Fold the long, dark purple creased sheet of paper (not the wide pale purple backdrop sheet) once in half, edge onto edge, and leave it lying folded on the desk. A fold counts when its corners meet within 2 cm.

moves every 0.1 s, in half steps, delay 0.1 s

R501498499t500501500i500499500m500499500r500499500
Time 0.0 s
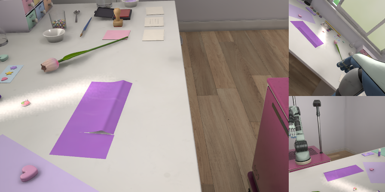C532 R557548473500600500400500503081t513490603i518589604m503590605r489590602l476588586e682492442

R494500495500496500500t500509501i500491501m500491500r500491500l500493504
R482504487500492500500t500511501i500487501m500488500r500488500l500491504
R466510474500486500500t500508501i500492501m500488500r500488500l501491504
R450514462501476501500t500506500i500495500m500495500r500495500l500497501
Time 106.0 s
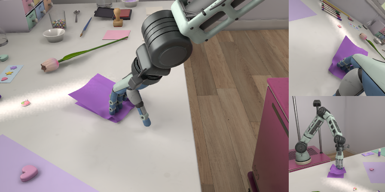C532 R486609397504599490422509562081t512490603i518589604m503590604r490591602l476588586e592501383

hold
Ri499499500m500498502
Ri499498500
Ri499497501
Ri500500501
Ri501501500
Ri501502500
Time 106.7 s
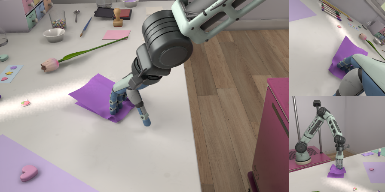C532 R486609397504599491422509562081t512490603i517588604m503590605r489590602l476588586e592501383

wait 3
Rm500498501
hold
hold
R503500500
R504492501
R507478501496502496500
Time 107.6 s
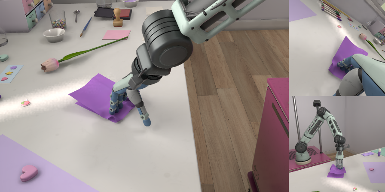C532 R486609397505599490422509562081t512490603i518589604m503589606r489590602l476588586e593500384

R513460501m500499500
R520454505496500496500m500501499
R527458509496500496500
R530464514494500495500r501500500
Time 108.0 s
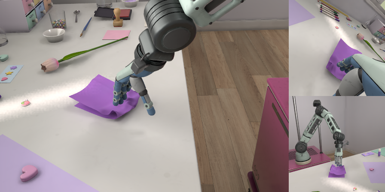C532 R490601398507599487423514562081t512490603i518589604m503589606r489590602l476588586e597495390

R535470518495500493500
R529478516497500494500
R522486512497500497500
R513494507
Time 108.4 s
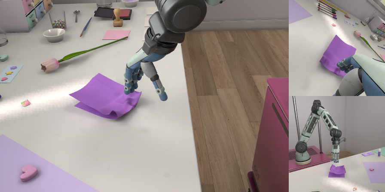C532 R496596401511598484423518561081t512490603i518589604m503589605r490590602l476588586e602490398

R506496503
hold
hold
Rt500502501i500499500m500499500r500499500l500499500
R499498504500498500500t500513501i500491501m500491500r500491500l501493504
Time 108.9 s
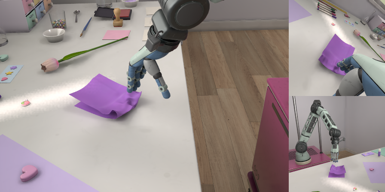C532 R497596401511598484423519561081t512490603i518589604m503589605r490590602l476587586e602489398

R495498512t500516501i500486501m500488500r500488500l501492504
R491498519503496503500t500511501i500486501m500488500r500488500
R487498523504494504500i500488500m500488500r500488500l500491503
R484498529503494503500t500507499i500495500m500495500r500495500l500491502
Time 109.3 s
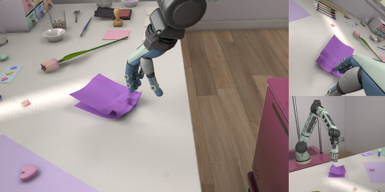C532 R494596405510598486421517559057t513505607i518573606m503575605r490576602l477578591e600489399

R484498529503494503500t500501498i500496500m500495500r500495500l500495501
R483498528504494504500t500505499i500498500m500496500r500496500l500498500
R484500526504492504500t500499500i500496500l499501499
R486500527503492503500t500501500i500499500l499503499
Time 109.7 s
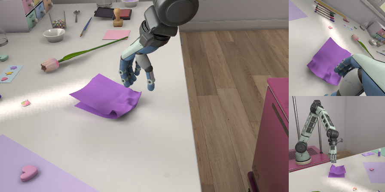C532 R490596411509599489418513555048t513508605i518569605m503569605r490570602l478569593e597489401

R484500526502492504500t500502500i500498500l499502498
R483500528503492506500t500504500i500498500
R484502526505490507500t500500499i500500499
R487504523505488507500t500501500i500502500
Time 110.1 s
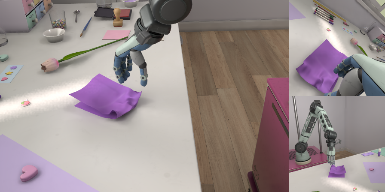C532 R486597417506600492414509550045t513510605i518566605m503569605r490569602l477570592e594489404

R488506522505486507500i500502500
R493512513505488507500
R497518506503488506500
R500518500502490504500
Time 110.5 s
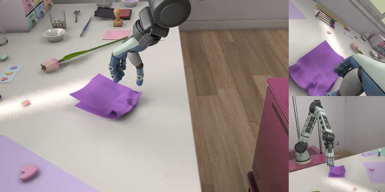C532 R484600420502600496409503541046t513510605i518569605m503569605r490569602l477571591e591489405

R500516500
R501518499500498503500
R501522499
R503522500501500501500
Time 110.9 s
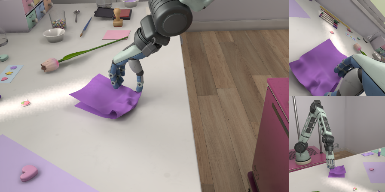C532 R484605420500600496408502539046t513510605i518569605m503569605r490569602l477571591e589490404

R503520500
R503518500500500503500
R501516501
R501512501
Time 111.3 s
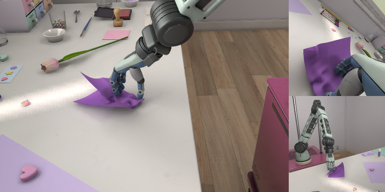C532 R484609420499600497408500539046t513510605i518569605m503569605r490569602l477571591e587492401

R501510499
R501510499501500501500
R503508500
hold
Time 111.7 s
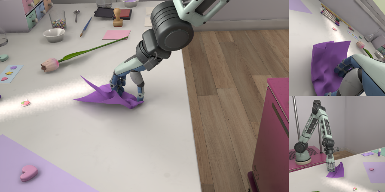C532 R484611420498600497408499539046t512510605i518568605m503568605r490569602l477571591e586493400

R503508500
hold
Rm500501501
hold
Rm501501501
hold
R503500500t500501499m501502501
R503492500
R504476501
